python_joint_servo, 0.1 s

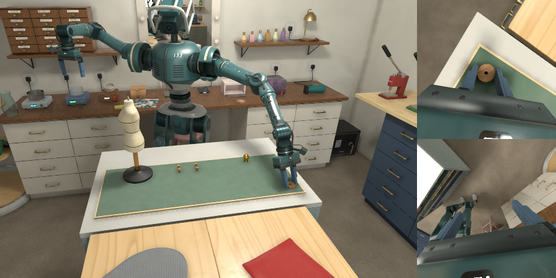R joints 8 115 5 106 118 -94 17, 343 -439 346, 0 0 -100, 0 -100 0, 110. L joints 77 66 -115 42 104 -40 28, 469 719 25, 28 31 -91, 77 -64 2, 38. Torso joints 491. Base. Camera 1511 733 730, -84 -30 -45, -34 94 0
right.servo_j([0.132, 2.015, 0.083, 1.855, 2.058, -1.648, 0.292])
right.gripper.move(0.110)
left.servo_j([1.346, 1.155, -2.004, 0.727, 1.813, -0.695, 0.493])
left.gripper.move(0.038)
torso.move(0.491)
base.move(0.000, 0.000, 0.000)

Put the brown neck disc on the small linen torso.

right.servo_j([0.133, 2.015, 0.082, 1.855, 2.058, -1.648, 0.292])
left.servo_j([1.361, 1.164, -2.006, 0.741, 1.799, -0.702, 0.502])
left.gripper.move(0.030)
